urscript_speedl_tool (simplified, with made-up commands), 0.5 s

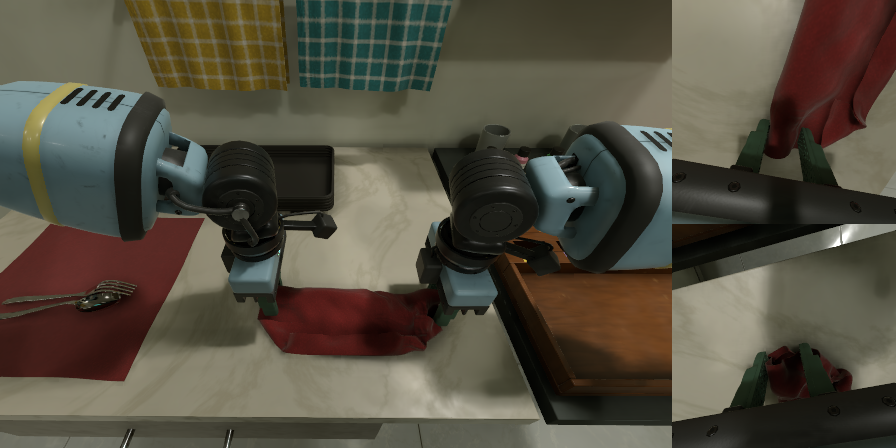R 151 387 218, 1 100 0, -1 0 -100, 35. L -97 389 235, 0 100 -1, -1 -1 -100, 34. Base. Head 0 45. Camera 1202, 0 71 71, 100 0 0

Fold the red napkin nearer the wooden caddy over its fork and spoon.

right: speedl(in_tool([0.000, 0.000, 0.000, 0.00, 0.00, 0.00]), a=5)
right: rq_move(207)
left: speedl(in_tool([0.000, 0.000, 0.000, 0.00, 0.00, 0.00]), a=5)
left: rq_move(207)
set_base([0.000, 0.000, 0.000])
set_head([0.00, 0.00])
